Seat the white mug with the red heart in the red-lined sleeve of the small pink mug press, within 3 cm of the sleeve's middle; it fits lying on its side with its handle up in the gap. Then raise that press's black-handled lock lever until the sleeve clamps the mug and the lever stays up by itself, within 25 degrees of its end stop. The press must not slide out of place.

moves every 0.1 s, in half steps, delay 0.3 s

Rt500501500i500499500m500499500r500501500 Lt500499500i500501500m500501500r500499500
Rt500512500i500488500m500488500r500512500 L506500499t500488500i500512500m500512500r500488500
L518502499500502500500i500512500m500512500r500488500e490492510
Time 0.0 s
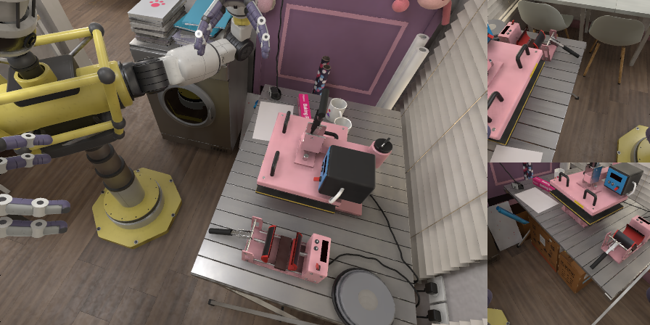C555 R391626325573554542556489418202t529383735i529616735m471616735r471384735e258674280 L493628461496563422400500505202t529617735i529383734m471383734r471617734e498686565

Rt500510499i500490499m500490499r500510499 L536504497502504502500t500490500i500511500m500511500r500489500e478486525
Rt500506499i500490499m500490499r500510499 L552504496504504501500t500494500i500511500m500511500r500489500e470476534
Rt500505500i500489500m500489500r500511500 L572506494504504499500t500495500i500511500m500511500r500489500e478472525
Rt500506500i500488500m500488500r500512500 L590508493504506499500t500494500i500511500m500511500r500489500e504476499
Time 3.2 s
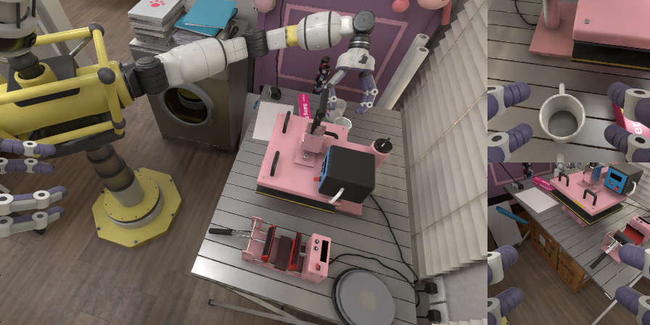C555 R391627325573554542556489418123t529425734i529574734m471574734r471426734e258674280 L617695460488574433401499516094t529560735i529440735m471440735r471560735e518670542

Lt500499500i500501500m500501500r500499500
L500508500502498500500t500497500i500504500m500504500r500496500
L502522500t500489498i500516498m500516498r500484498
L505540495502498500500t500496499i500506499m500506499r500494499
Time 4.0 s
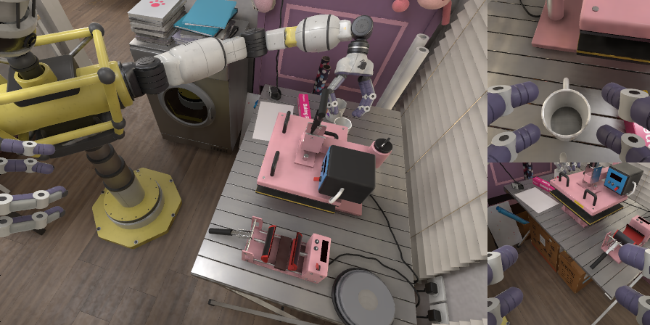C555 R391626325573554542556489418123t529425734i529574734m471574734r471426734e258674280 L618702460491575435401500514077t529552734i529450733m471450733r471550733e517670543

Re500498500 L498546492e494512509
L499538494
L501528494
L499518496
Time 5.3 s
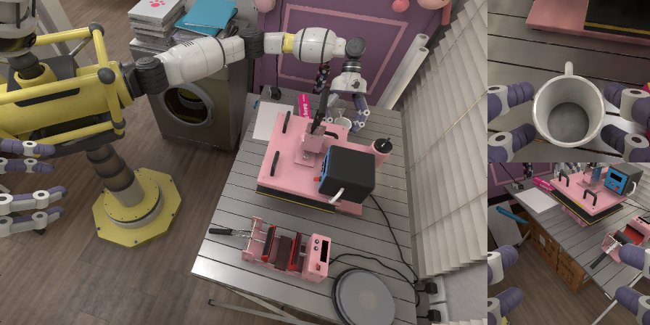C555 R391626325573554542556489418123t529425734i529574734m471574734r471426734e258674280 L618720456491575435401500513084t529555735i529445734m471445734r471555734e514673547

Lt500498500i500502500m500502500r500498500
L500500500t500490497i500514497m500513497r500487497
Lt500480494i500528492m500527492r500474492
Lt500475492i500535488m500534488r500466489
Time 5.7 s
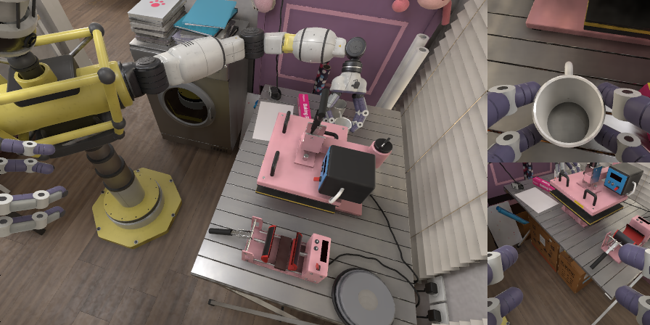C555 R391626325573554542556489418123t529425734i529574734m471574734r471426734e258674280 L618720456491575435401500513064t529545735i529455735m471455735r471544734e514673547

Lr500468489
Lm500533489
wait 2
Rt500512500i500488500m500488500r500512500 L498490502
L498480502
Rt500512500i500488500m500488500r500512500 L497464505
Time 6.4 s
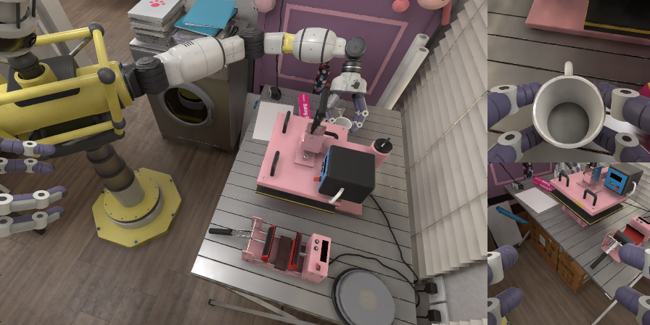C555 R391626325573554542556489418123t529425734i529574734m471574734r471426734e258674280 L618720456491576435401500513060t530542734i529457734m471458734r471542734e514673547

Rt500504500i500496500m500496500r500504500 L495450505
Rt500506499i500490499m500490499r500510499 L490432510
Rt500504500i500495500m500495500r500505500 L484418511502500498500e496496503
Rt500504500i500495500m500495500r500505500 L474412515503500495500e492502512
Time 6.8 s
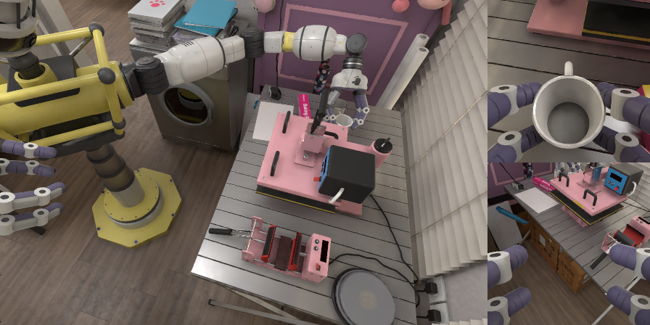C555 R392626325573554542556489418098t529439734i529562735m471562735r471438734e258674280 L618715457492576435401500513060t530542734i529457734m471458734r471542734e514672547

Rt500505500i500492500m500492500r500508500 L465410519503500493500
Rt500515497i500478496m500478496r500522496 L456410525504500491500
Rt500505499i500494499m500494499r500506499 L446412529506500489500
Rt500496501i500508501m500508501r500492501 L440412528506500489500e477502531
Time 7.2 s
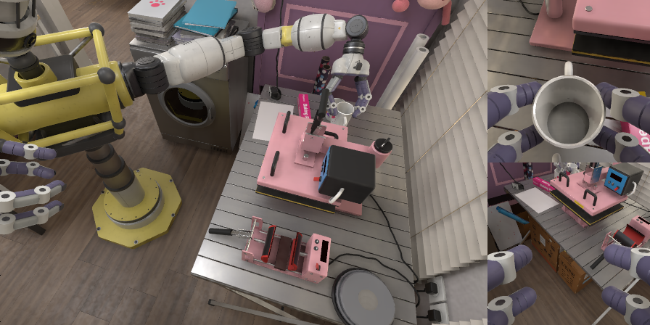C555 R391627325573554542556489418086t529444734i529555734m471555734r471445734e258674280 L614698460494577437401503512060t530542734i529457734m471458734r471542734e513671548

L435410531506502489500e478502525
L436412529506502489500e483500519
L435416525506502491500e490494512
L433422513503504495500e495496505
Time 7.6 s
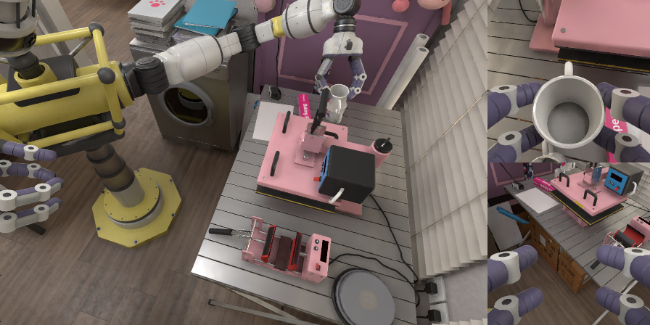C555 R391626325573554542556489418080t529447734i529552734m471552734r471448734e258674280 L601676467505581442401513511060t530542734i529457734m471458734r471542734e507671557

L429432499500508500500e500492500
R502502502502500500500e500500500 L427446481495510505500e490478512
R507500505504500497500e506512501 L426454465492512510500e476458525
R512502508505500495500 L422462452486514513500e473456528
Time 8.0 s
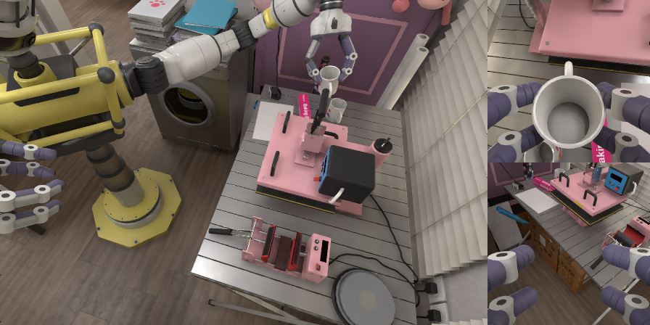C555 R391626325573554542556489418083t529446734i529554734m471554734r471446734e258674280 L588661471510583445403519512060t530542734i529457734m471458734r471542734e504671560

R518502511509498492500 L419468440483516516500e481478518
R523504516512498490500 L419472438481516518500
R528506519516498487500 L421474438479516520500
R529502523517498484500 L421472438479514520500
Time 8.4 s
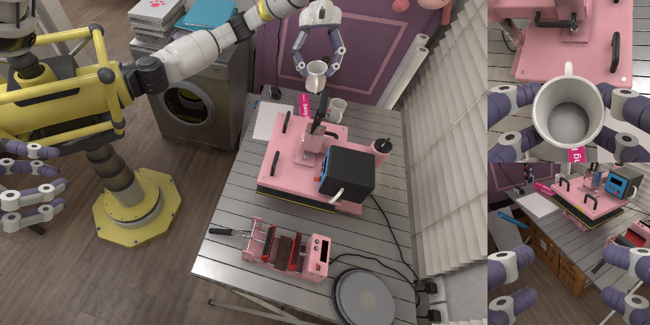C555 R393626326574551544556490418083t529446734i529554734m471554734r471446734e259676280 L571652462501579439403515518060t530542734i529457734m471458734r471542734e500664565

R531504523517498484500 L417472437479516518500
R533506522518498486500 L419472436481516518500
R533506522518498486500 L419472436481516518500
R533506522517498484500 L420472436481514518500
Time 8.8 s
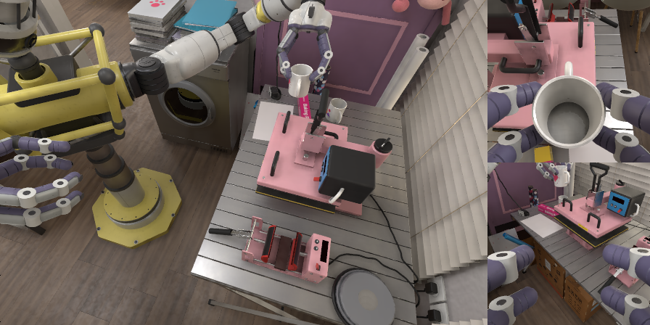C555 R400627331578538550556494418083t529446734i529554734m471554734r471446734e262686281 L553646448486570430403506526060t530542734i529457734m471458734r471542734e500665565

R531506523517498484500 L419474436479514520500
R533506522517498484500 L418474434479516520500e510522490
R533506524517498484500 L419474436479516518500
R533506524517498484500 L419472436481516518500
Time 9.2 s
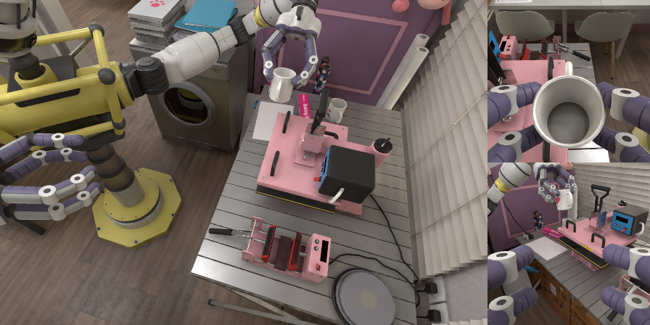C555 R408627337580522556557500418083t529446734i529554734m471554734r471446734e268702286 L533639432469557424407497536060t530542734i529457734m471458734r471542733e501668564

R531508523517498484500 L419474436481514518500
R533506522517498484500 L422474433481514518500
R534506526517498484500 L418474434479514518500
R533506524518498486500 L418474434479514518500
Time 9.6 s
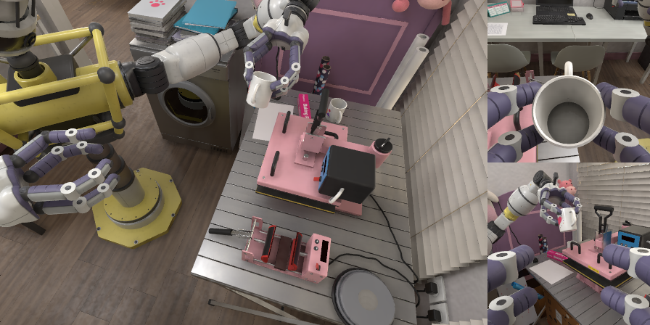C555 R415627341580508559559503419083t529446734i529554734m471554734r471446734e273711290 L516634420457545422411492545060t530542734i529457734m471458734r471542733e502670562

R533506524518498486500 L416472435479514520500
R533506522518498486500e517536525 L420474436481512518500e518512476
R533508524518498486500e538564552 L418474434481512518500
R533506524517500484500e552574567 L418472432479514518500
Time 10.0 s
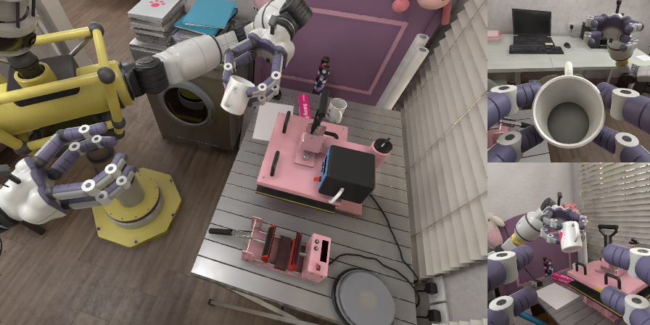C555 R423628347579490561561508421083t529446734i529554734m471554734r471446734e282727300 L496627403443527422418488556060t530542734i529457734m471458734r471542733e506672558

R535508526517500484500 L420476434479514520500
R533504524518498486500 L422474435481512518500
R531504523516498487500 L425476439483510518500
R528504519514500489500 L437480447485508515500
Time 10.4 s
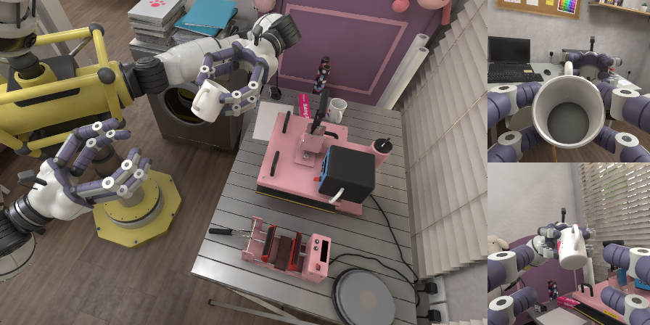C555 R429628352576476560563510423083t529446734i529554734m471555734r471445734e288737308 L480621391434512426425486565060t530542734i529457734m471458734r471542733e510673552

R521504516513500491500 L449484459488508512500
R512502512507500495500 L466488472492504510500
R509502506504500497500 L480494479493502507500
R503502504502500500500 L490496492
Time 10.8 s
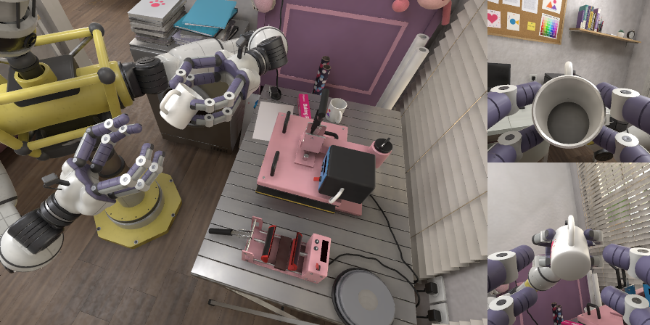C555 R435628356573463558566513426083t529446734i529554734m471555734r471445734e297747320 L464616379428497431432486572060t530542734i529457734m471458734r471542733e517671543

hold
R500500500 L500498500
hold
R502500502t500504500i500496500m500496500r500504500
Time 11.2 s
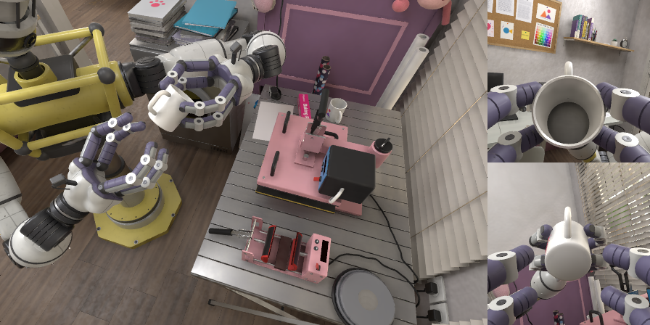C555 R437629358572460557566514426083t529446734i529554734m471555734r471445734e299750325 L460615375427492433434486574060t530542734i529457734m471458734r471542733e519671539

R505496507t500506499i500491499m500491499r500509499
R512492512t500503500i500497500m500497500r500503500
R524486520t500508499i500489498m500489498r500511498
R534480528t500499501i500502501m500502501r500498501
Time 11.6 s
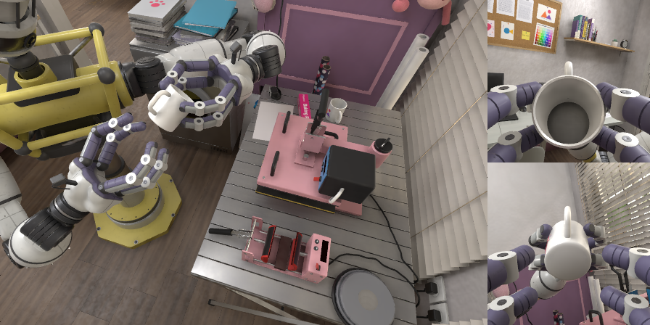C555 R437629358572460557566514426079t529448734i529553734m471553734r471447734e299750325 L460615375427492432434486574060t530542734i529457734m471458734r471542733e519671540

R539478531500502500500
R536480528
R527484521
R519488517
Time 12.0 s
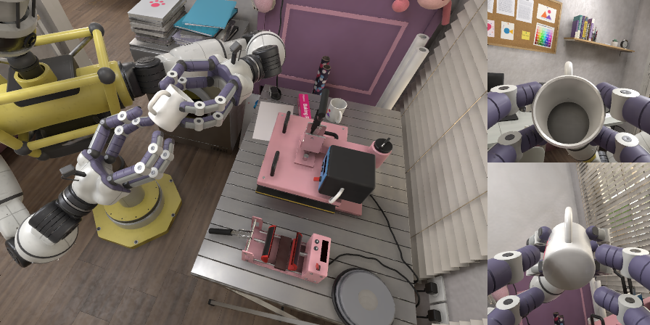C555 R443625363571460557566514427069t529452734i529547734m471547734r471453734e304747325 L460615375427491432434486574060t530542734i529457734m471458734r471542733e519671539

R512492510
R507496505
R504498501
hold
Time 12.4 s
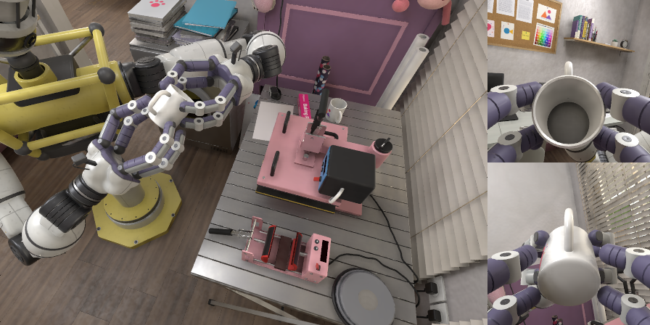C555 R449622367572460557566514426075t529450735i529550735m471550735r471450735e309743326 L460615375427491432434486574060t530542734i529457734m471458734r471542733e519671539

R500500500
hold
Rt500506500i500494500m500494500r500506500
R500500500498500500500t500512500i500488500m500488500r500512500
Rt500512500i500488500m500488500r500512500
Rt500504499i500495499m500495499r500506499
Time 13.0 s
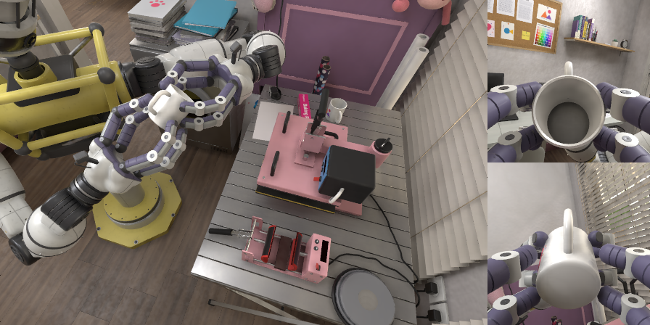C555 R450621368572460556566514426075t529450735i529550735m471550735r471450735e310743326 L460615375427491432434486574060t530542734i529457734m471458734r471542733e519671540

Rt500510497i500485496m500485496r500515496
Rt500520493i500471490m500473490r500527490
Rt500525492i500464488m500466488r500534488
Rt500524492i500465488
Ri500466488m500468489
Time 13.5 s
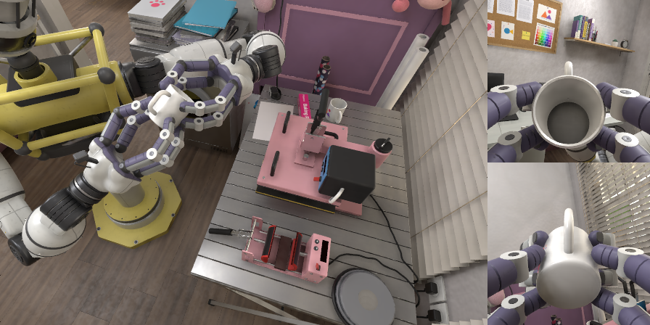C555 R450621368572461557566513426053t530461734i529539734m471538734r471462734e310742325 L460615375427491432434486574059t530542734i529457734m471458734r471542733e519671540

Rm500469489
hold
Lt500483495i500526493m500525493r500476493
Lt500494498i500509498m500509498r500492498
Lt500501500i500499500m500499500r500501500
L500500500t500503500i500497500m500497500r500503500
Lt500504500i500496500m500495500r500504500
Lt500511500i500490500m500489500r500511500
Lm500489500r500511500
Lt500506501m500494501r500507501
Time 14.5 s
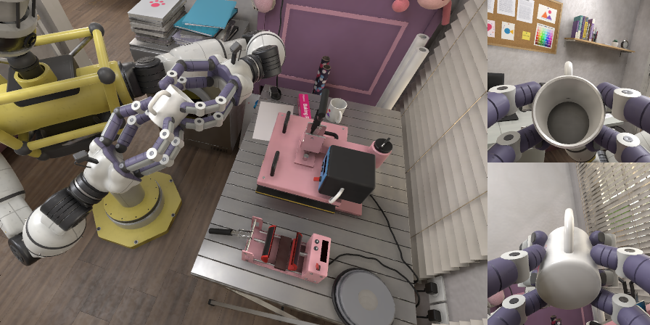C555 R450621368572460557566513426052t530461734i529539734m471537733r471463733e310742326 L460615375427491432434486573065t530545734i529455734m471456734r471544734e519671540

Li500498501r500502501
hold
hold
hold
